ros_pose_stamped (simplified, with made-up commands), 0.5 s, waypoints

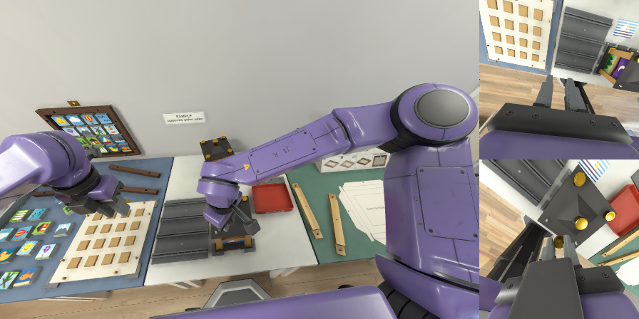R 309 7 239, 0 -1 -100, 77 -63 0, 20. L 349 290 302, 0 0 -100, 1 -100 0, 26. Base. Camera 129 -9 704, 67 -8 -74, -11 -99 0
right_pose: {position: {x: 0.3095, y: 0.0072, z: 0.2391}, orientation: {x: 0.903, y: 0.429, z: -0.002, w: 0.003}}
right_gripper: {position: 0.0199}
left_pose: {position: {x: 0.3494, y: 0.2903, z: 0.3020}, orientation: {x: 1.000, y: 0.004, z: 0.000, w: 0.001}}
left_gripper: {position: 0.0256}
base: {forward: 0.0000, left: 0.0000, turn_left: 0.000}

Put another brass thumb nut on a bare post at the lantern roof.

right_pose: {position: {x: 0.3137, y: 0.0539, z: 0.2164}, orientation: {x: 0.858, y: 0.514, z: -0.002, w: 0.002}}
right_gripper: {position: 0.0156}
left_pose: {position: {x: 0.3494, y: 0.2904, z: 0.3019}, orientation: {x: 1.000, y: 0.004, z: 0.000, w: 0.001}}
base: {forward: 0.0002, left: 0.0000, turn_left: 0.000}
